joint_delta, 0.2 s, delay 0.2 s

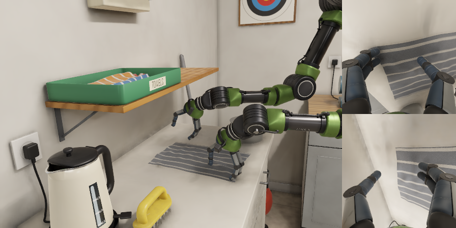R joints -34 18 75 -55 -41 -120, 666 59 83, 51 0 -86, -86 1 -51, 80, tips 0 -49 145, 12 49 146, -12 48 147. L joints 18 -22 116 36 -53 133, 424 261 28, 23 -7 -97, 93 -29 24, 80, tips 0 49 146, 12 -48 146, -12 -48 146. Torso joints 760. Base. Camera 162 1137 482, 44 -86 -26, -89 -45 -5

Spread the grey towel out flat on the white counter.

R462434606552418458464t500520500i500480500m500481500 L502495511504496499465t500480500i500520500m500520500 B500500500
